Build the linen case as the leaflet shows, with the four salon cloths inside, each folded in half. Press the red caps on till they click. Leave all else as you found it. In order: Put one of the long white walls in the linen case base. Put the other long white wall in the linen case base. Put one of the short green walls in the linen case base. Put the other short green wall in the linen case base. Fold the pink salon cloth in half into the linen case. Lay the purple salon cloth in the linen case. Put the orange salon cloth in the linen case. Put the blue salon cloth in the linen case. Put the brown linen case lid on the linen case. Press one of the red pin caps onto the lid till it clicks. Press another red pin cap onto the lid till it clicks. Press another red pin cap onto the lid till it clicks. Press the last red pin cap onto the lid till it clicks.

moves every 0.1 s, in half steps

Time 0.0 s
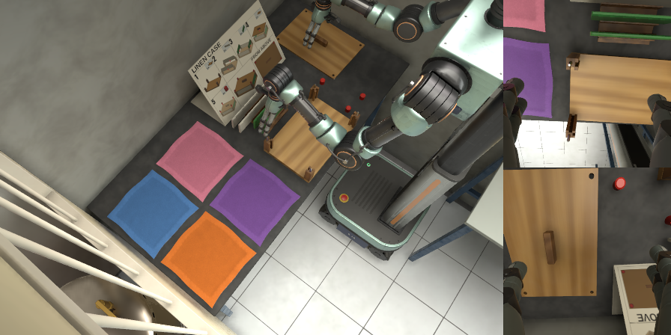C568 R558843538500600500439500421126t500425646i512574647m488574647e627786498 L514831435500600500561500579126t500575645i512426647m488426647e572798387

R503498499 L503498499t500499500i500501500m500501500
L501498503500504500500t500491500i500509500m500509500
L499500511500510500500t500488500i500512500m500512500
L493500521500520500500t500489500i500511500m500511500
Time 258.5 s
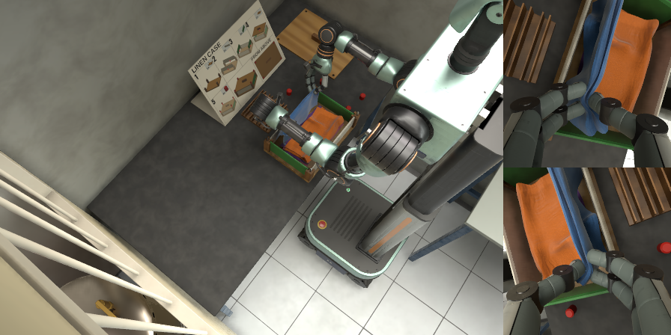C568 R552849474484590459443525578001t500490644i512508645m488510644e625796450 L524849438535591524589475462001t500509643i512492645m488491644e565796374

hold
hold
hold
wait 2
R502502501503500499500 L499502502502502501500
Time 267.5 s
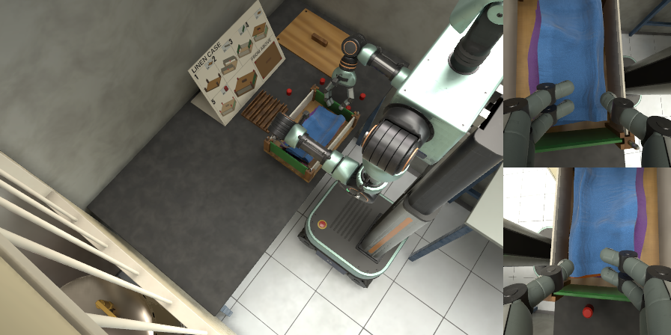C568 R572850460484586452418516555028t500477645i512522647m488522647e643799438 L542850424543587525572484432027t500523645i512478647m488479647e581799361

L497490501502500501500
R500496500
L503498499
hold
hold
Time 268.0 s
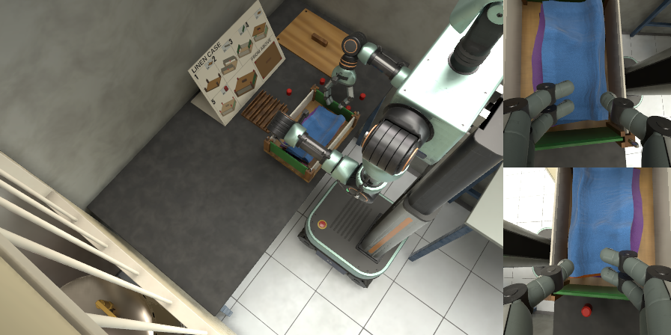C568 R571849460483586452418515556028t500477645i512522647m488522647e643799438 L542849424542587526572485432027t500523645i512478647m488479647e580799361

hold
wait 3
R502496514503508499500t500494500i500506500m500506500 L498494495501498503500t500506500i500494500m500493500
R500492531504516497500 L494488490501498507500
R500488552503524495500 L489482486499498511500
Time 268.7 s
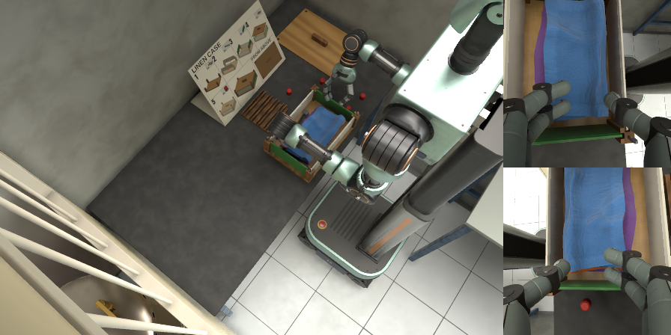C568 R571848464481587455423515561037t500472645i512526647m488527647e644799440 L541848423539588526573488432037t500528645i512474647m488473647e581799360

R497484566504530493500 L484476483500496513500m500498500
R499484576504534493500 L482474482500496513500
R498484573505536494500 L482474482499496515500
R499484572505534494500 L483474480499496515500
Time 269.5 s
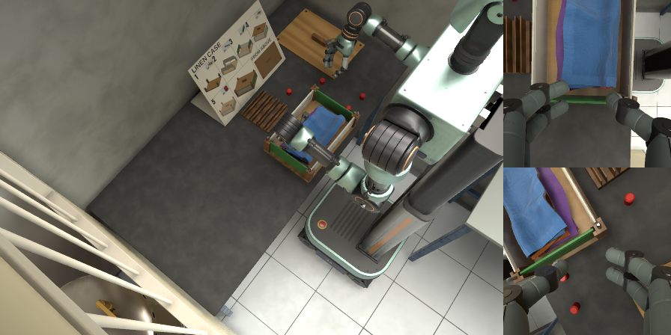C568 R569842495473592472463517591039t500471645i512528647m488528647e648798462 L533838416519594528577503436039t500529645i512472647m488472647e584799354

R498496573506536492500 L477478484499496515500
R498500573506534492500 L475480483500496513500
R497500571505534494500 L476480481502496514500
R497498571505534494500 L473480482501498516500
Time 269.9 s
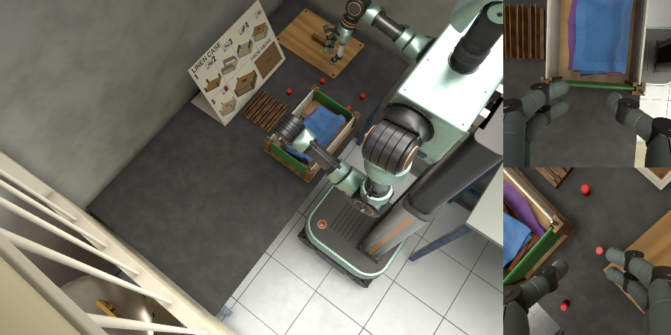C568 R568843510472594482487515598039t500471645i512528647m488528647e647796471 L527834412508596528578511438039t500529645i512472647m488472647e583799350

R499498572506534492500 L473480482499498515500
R497500571506534492500 L473480482500496513500
R497500571506534492500 L473480482502496514500
R496500572505534494500 L474480480501496516500
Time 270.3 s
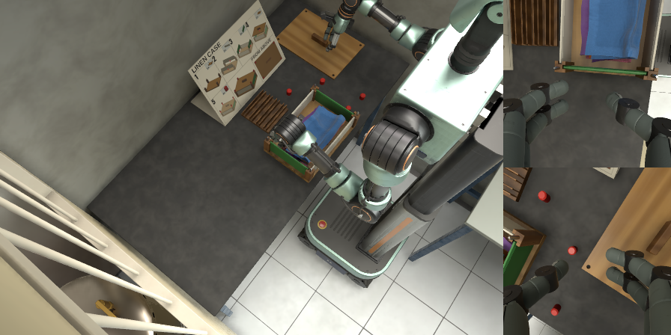C568 R567843526474596492512511599039t500471645i512528647m488528647e644793478 L521830409498596528578519440039t500529645i512472647m488472647e581799346

R496498572505536494500 L474480480499496515500
R498500573506536492500 L475480483499496515500
R497500571506534492500 L475480483502496514500
R496498572506534492500 L473480482501496516500
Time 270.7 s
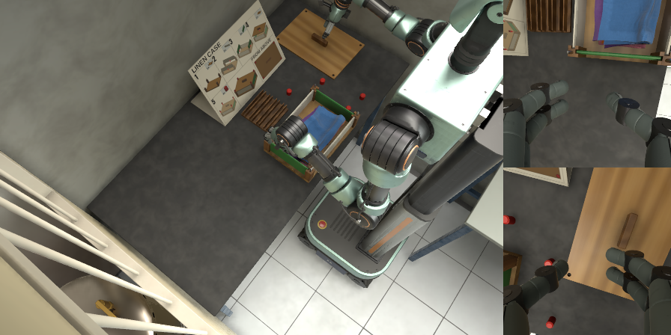C568 R567843542479598501537507593039t500471645i512528647m488528647e638789485 L515826405487595528577528442039t500529645i512472647m488472647e579799341

R497498571506534492500 L473480482501498516500
R495498570505534494500 L475480483500498513500
R495500570505534494500 L476482481500496513500
R497498557505528494500 L479484484501496512500
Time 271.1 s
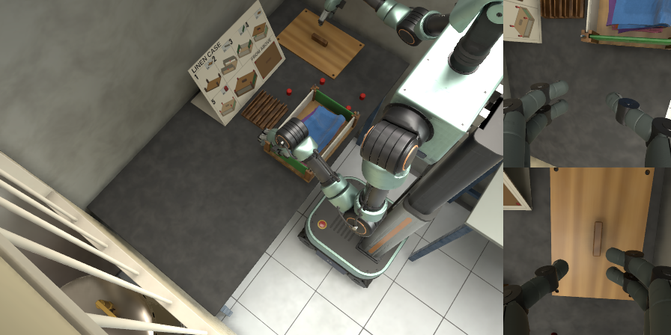C568 R566844557485598509558502581039t500471645i512528647m488528647e629783492 L510822402477593527575535444039t500529645i512472647m488472647e576798335

R498498539505520496500 L486488488500498509500
R499498520504512497500 L493492492
R502498505 L500496496501500503500
R504496497500500500500 L501498498
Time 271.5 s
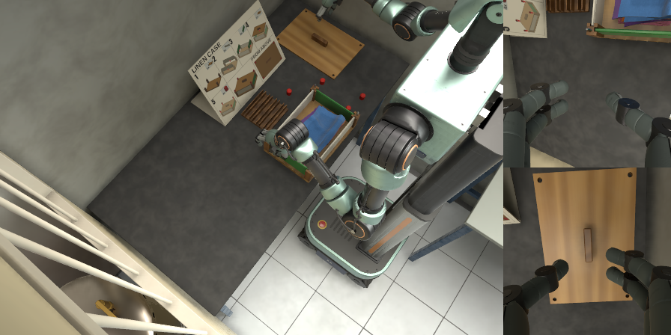C568 R565844561487599511564499577039t500471645i512528647m488528647e625780494 L508821401474593527574538444039t500529645i512472647m488472647e575797333

hold
hold
R501500498
R501506498e497506501 L501506498e500510504
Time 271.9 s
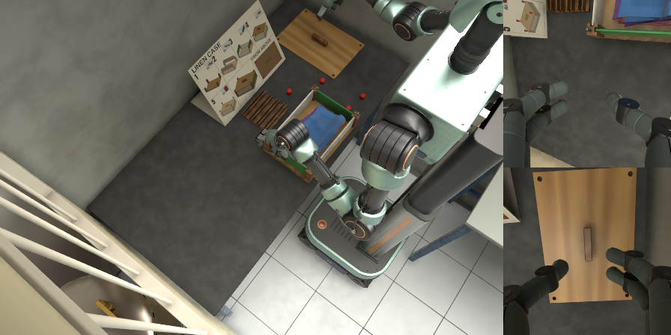C568 R566844561487599511564500577039t500471645i512528647m488528647e626780494 L508821401473592527574538444039t500529645i512472647m488472647e575797332

R499518497e497520501 L501520498e502522505
R501534498e497534501 L501536498e500536504
R501548498e496542500 L501548498e503544504
R501552498e496542500 L501554498e505546503
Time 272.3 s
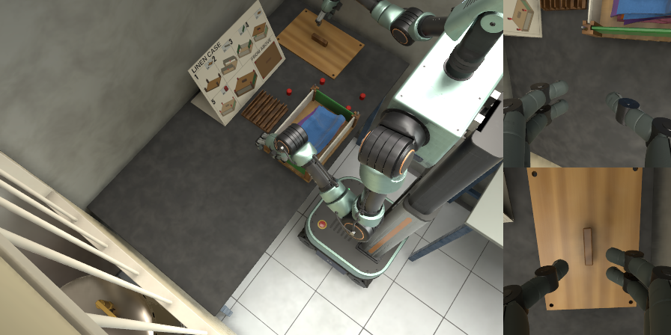C568 R565852561487599511564500577039t500471645i512528647m488528647e625786494 L508830401473592527574538444039t500529645i512472647m488472647e576803333

R501546498e496542500 L504548497e504544502
R501542498e497542501 L504544497e501544503
R503542499e499544502 L502542496e498546504
R503544499e497544501 L501544498e498546504
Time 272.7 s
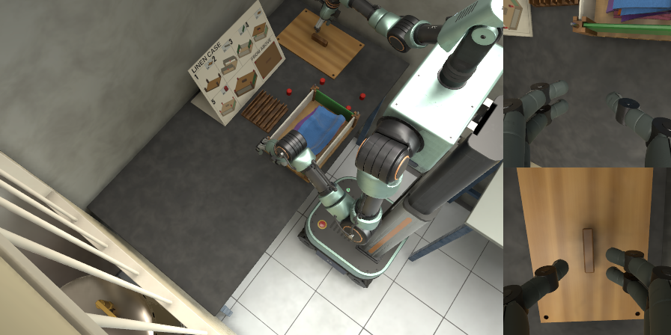C568 R565862561487599511564500577039t500471645i512528647m488528647e625795494 L508840401473592527574538444039t500529645i512472647m488472647e577812333

R503542499e497544501 L501542498e498546504
R501542498e498544499 L501544498e498546504
R501540498e498544499 L501540498e496544503
R502536496e500544500 L501536498e495544504
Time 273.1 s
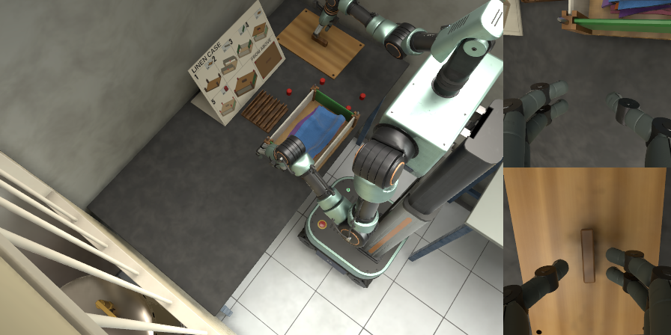C568 R565871561487599511564500577039t500471645i512528647m488528647e625804494 L508849401473592527574538444039t500529645i512472647m488472647e576822333

R502524496e502540501 L501526498e491542504
R501512498e499524502 L501514498e494526503
hold
hold
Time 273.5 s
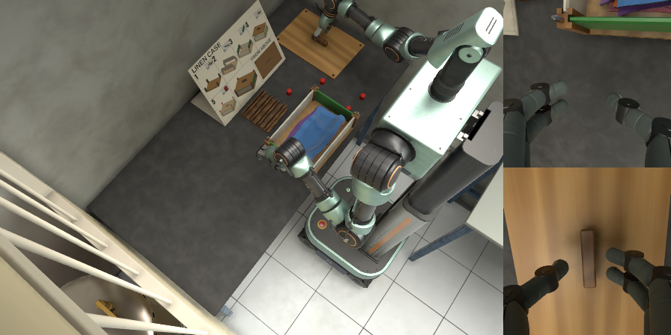C568 R565873561487599511564500577039t500471645i512528647m488528647e625810494 L508851401473592527574538444039t500529645i512472647m488472647e575827333

hold
hold
R501504498
R501512498
R503520499
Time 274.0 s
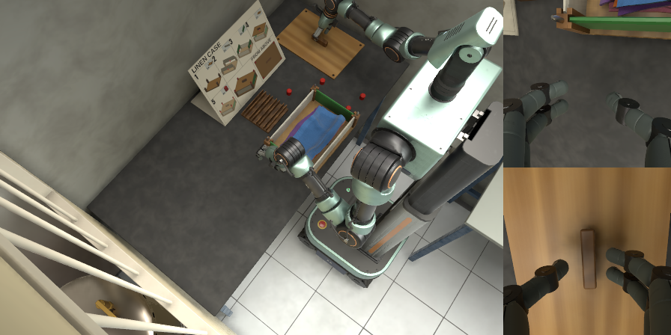C568 R565875561487599511564500577039t500471645i512528647m488528647e625810494 L508851401474592527574538444039t500529645i512472647m488472647e575827333

R504526497
R503528499
R501528498501500503500
R501522498
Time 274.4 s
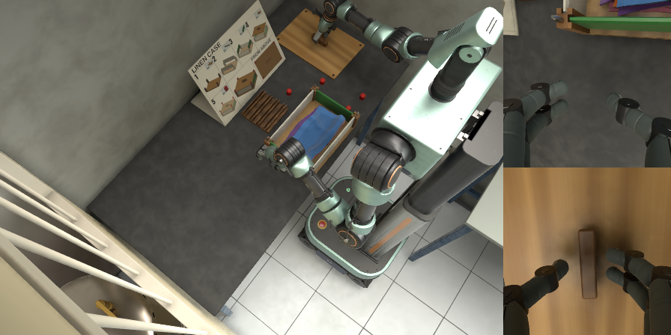C568 R566880561487599511564500577039t500471645i512528647m488528647e624809494 L508851401473592527574538444039t500529645i512472647m488472647e575827333

R502518496
hold
hold
hold
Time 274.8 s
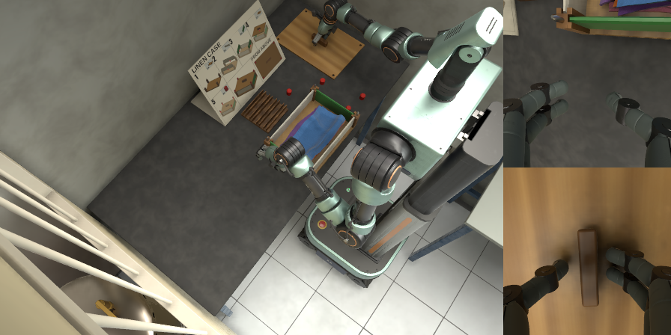C568 R566883561486598511564500577039t500471645i512528647m488528647e624809494 L508851401473592527574538444039t500529645i512472647m488472647e575827333

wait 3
Rt500505501i500495500m500494500
Rt500505501
Rt500505500i500495500m500494500
Rt500506500i500495500m500494500
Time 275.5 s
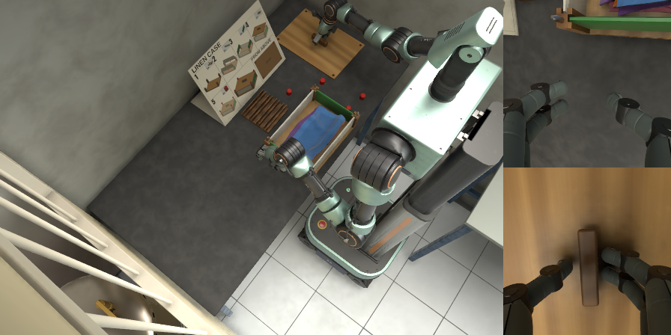C568 R566883561486598511564500577029t500476646i512523647m488523647e624809494 L508851401473592527574538444039t500529645i512472647m488472647e575827333

Rt500506500i500495500m500494500
Rt500506500i500495500m500494500
Rt500506500i500495500m500494500
Rt500506500i500495500m500494500
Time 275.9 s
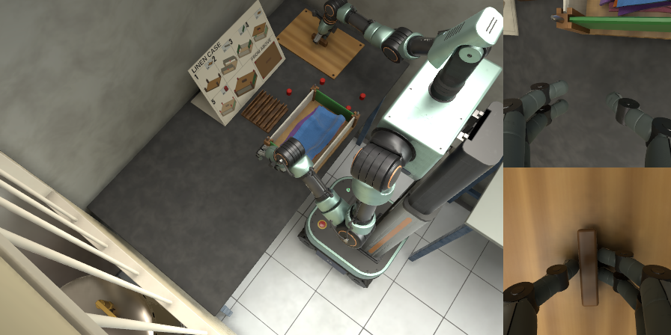C568 R566883561486598511564500577017t500484646i512518647m488517647e624809494 L508851401473592527574538444039t500529645i512472647m488472647e575827333

R501498498t500506500i500494500m500499500
Rt500502499i500498499m500497499
Rt500511495i500492497m500489496
Rt500520489i500484493m500482492
Rt500526486i500479491m500477490
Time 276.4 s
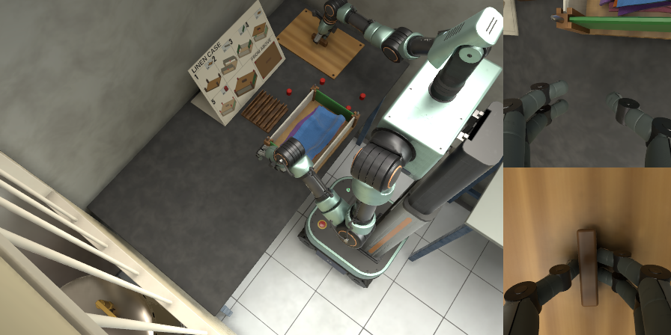C568 R566883561486598511564500577013t500486646i512516647m488516647e624809494 L508851401473592527574538444039t500529645i512472647m488472647e575827333

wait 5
R500494496
hold
R501494498
hold
hold
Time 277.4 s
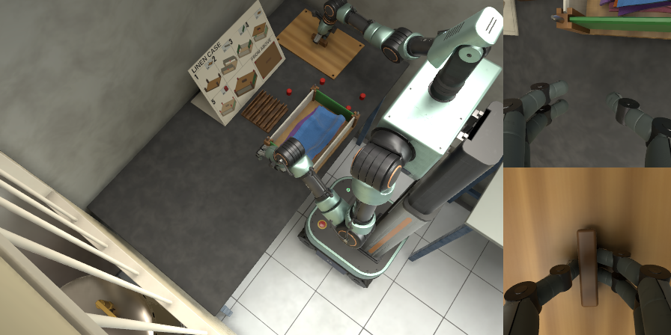C568 R565883560486598511564500577012t500486645i512515646m488515647e624810494 L508851401474592527574538444039t500529645i512472647m488472647e575827333

R501490498
R501484498
R501476498
R502470496
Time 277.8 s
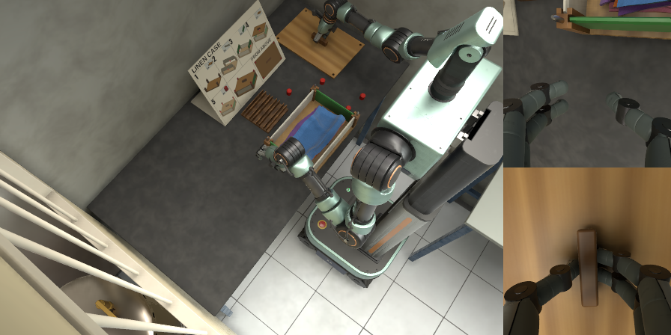C568 R565882561486598511564500577012t500486645i512515646m488515647e624810494 L508851401473592527574538444039t500529645i512472647m488472647e575827333

R502462492
R503458490
R502454488
R503454486
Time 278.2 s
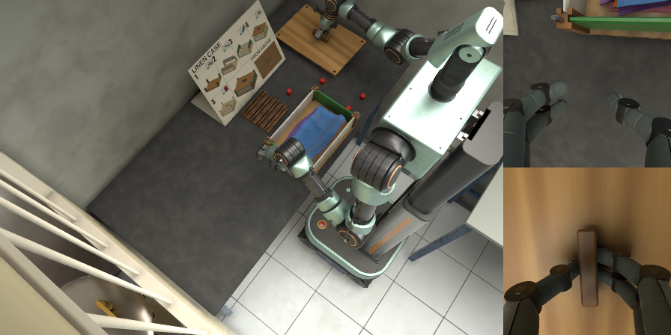C568 R566874559486598511564500577012t500486645i512515646m488515647e627811493 L508851401474592527574538444039t500529645i512472647m488472647e575827333

R503454486
R502454488
R504462488
R503470490
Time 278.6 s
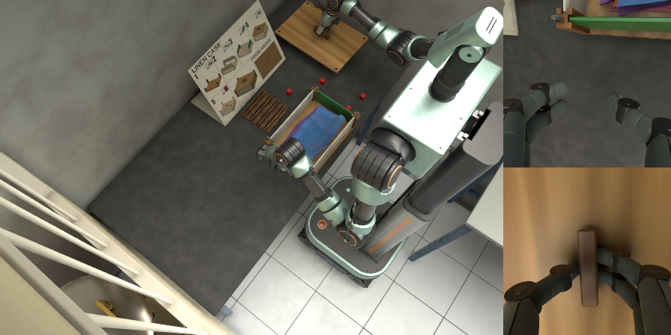C568 R566866557486598511564500577012t500486645i512515646m488515647e629812493 L508851401474592527574538444039t500529645i512472647m488472647e575827333

hold
hold
hold
R501494498
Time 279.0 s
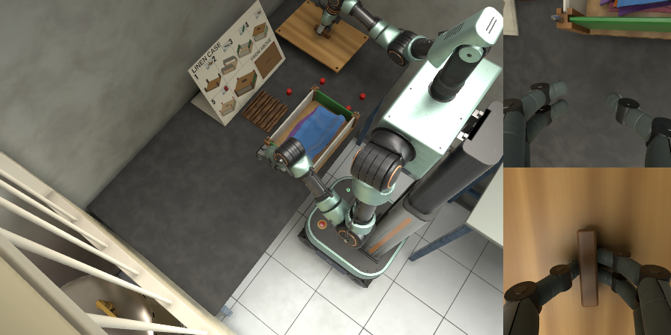C568 R566864556486598511564500577012t500486645i512515646m488515647e630812493 L508851401474592527574538444039t500529645i512472647m488472647e575827333

R502492496
R504486488500498500500
R507478479500496500500
R510468467500494500500
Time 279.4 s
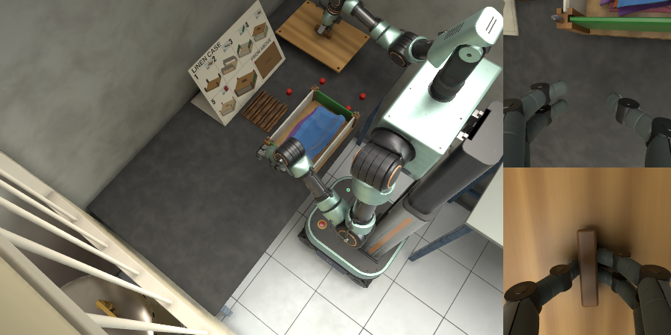C568 R567862554486598511562500578012t500486645i512515646m488515647e631813492 L508851401474592527574538444039t500529645i512472647m488472647e575827333

R514460460500492500500
R516458456500490500500
R516458456500490500500
R514464455500486500500
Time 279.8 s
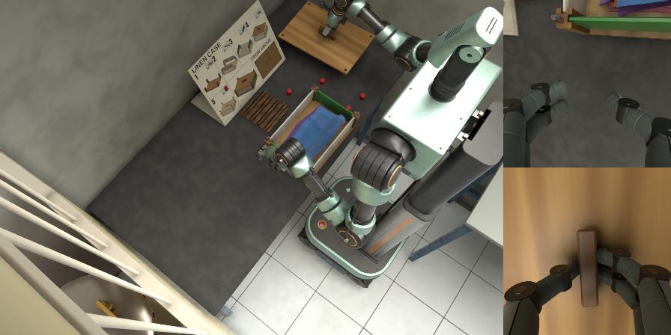C568 R570854545485598510557500582012t500486645i512515646m488515647e636816489 L508851401474592527574538444039t500529645i512472647m488472647e575827333

R512470455500482500500
R513478453500476500500
R514482455500472500500
R514486455500470500500
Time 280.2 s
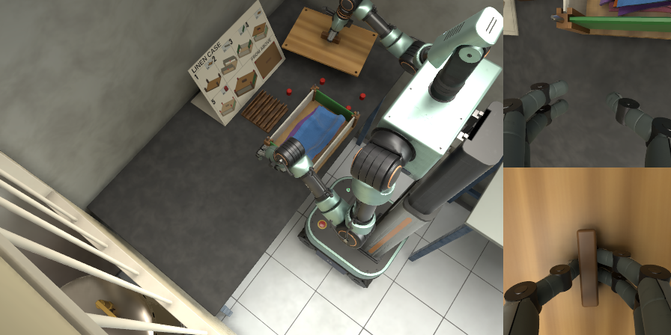C568 R572851537484598508544500590012t500486645i512515646m488515647e641819486 L508851401474592527574538444039t500529645i512472647m488472647e575827333

R514488455498472499500
R512488455498472499500
R513488457500472500500
R514488460500470500500
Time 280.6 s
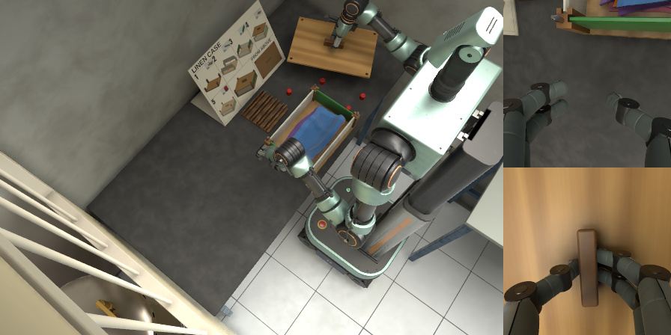C568 R574849529483598505525500597012t500486645i512515646m488515647e645820484 L508851401474592527574538444039t500529645i512472647m488472647e575827333

R517490464500470500500
R518492469500470500500
R518494473500472500500
R518496478500472500500
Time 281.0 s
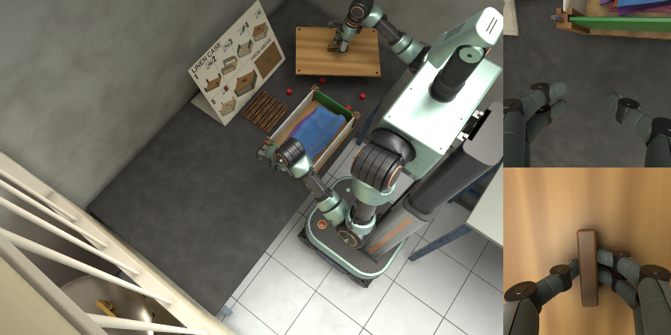C568 R578848522482598501502500600012t500486645i512515646m488515647e650821482 L508851401474592527574538444039t500529645i512472647m488472647e575827333

R516496477500472500500
R518494478500470500500
R519494476498470499500
R519494476500472500500
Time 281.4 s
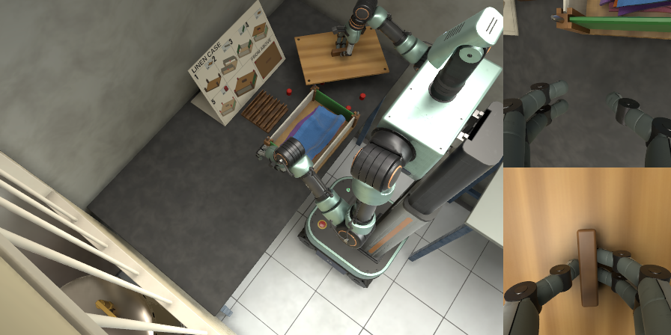C568 R582848517483598496481500598012t500486645i512515646m488515647e655821482 L508851401474592527574538444039t500529645i512472647m488472647e575827333

R519496476500472500500
R518496478500472500500
R520496479500472500500
R527496483500472500500
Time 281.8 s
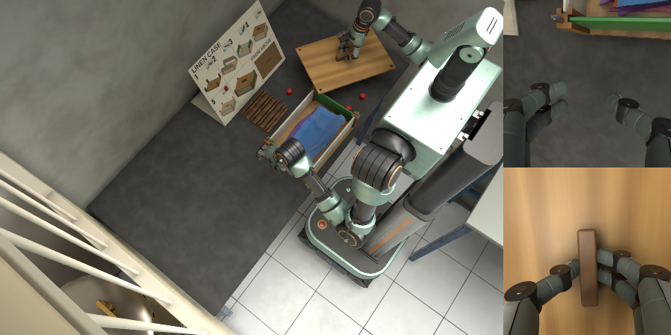C568 R585848513484598493461500592012t500486645i512515646m488515647e659820482 L508851401474592527574538444039t500529645i512472647m488472647e575827333

R535494489500472500500
R540496492500472500500
R542496493500470500500
R543496491498470499500
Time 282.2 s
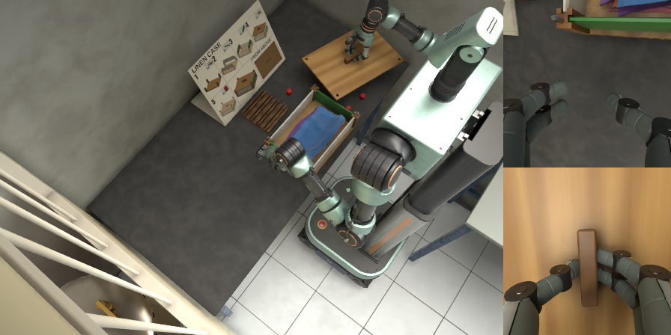C568 R594848512486598490443500582012t500486645i512515646m488515647e670816486 L508851401473592527574538444039t500529645i512472647m488472647e575827333

R540496492498472499500
R539496491500472500500
R539496491500472500500
R534496491500476500500
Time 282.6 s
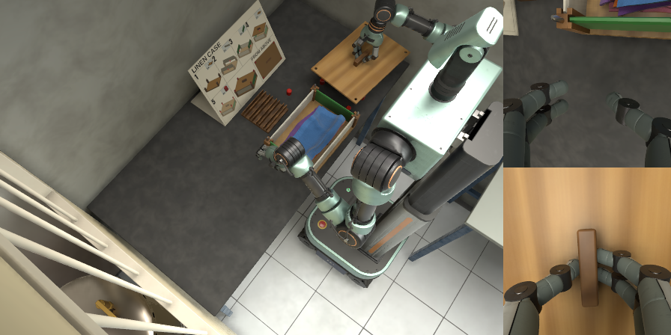C568 R601848510488598487428500569012t500486645i512515646m488515647e680808491 L508851401473592527574538444039t500529645i512472647m488472647e575827333

R525494495499484502500
R513496496499492502500
R504496497500496500500
hold
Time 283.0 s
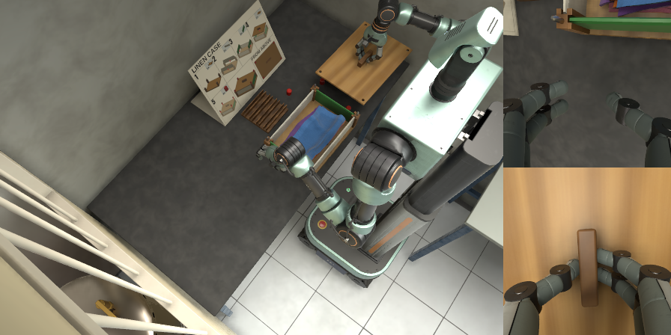C568 R604848510488598486424500565012t500486645i512515646m488515647e685803493 L508851401473592527574538444039t500529645i512472647m488472647e575827333

hold
hold
hold
R504496497
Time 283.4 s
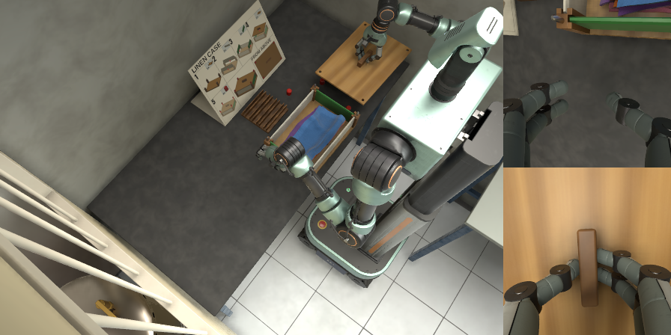C568 R604848510488598486424500565012t500486645i512515646m488515647e685803493 L508851401473592527574538444039t500529645i512472647m488472647e575827333

R503496499
hold
R501496498
hold
hold
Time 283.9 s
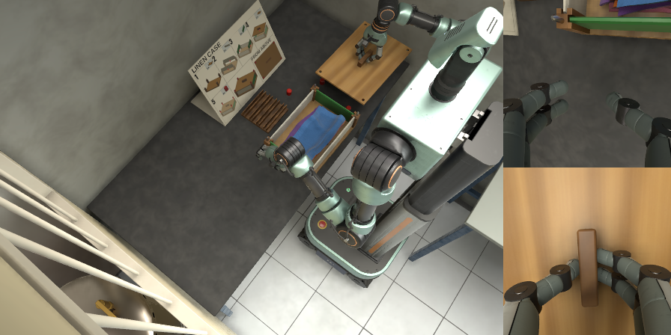C568 R604848510488598486424500565012t500486645i512515646m488515647e685803493 L508851401473592527574538444039t500529645i512472647m488472647e575827333

B500502500
B500509500
Rt500524487i500479490m500478490 B501520501
B501532501
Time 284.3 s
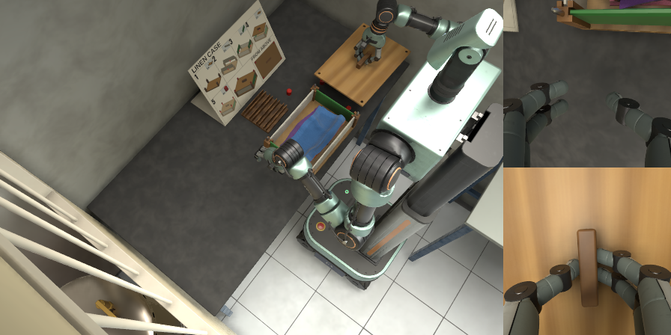C568 R603848508488598486424500565012t500486645i512515646m488515647e683803491 L507851400473592527574538444039t500529645i512472647m488472647e573827330

B501542502
B501549503
B502557503
B502564503
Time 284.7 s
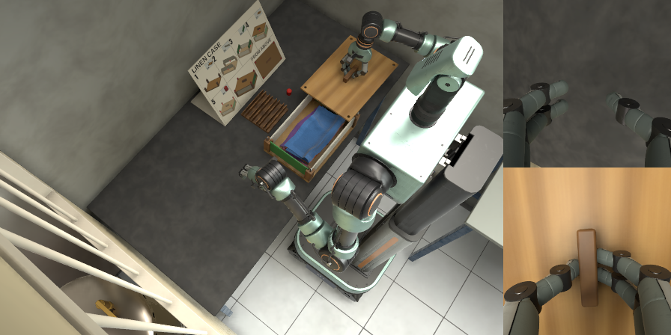C568 R586848490488598486423500564012t500486645i512515646m488515647e670803476 L491851380473592527575538445039t500529645i512472647m488472647e561827314

B502569503
B502571504
B502571503
B502571503
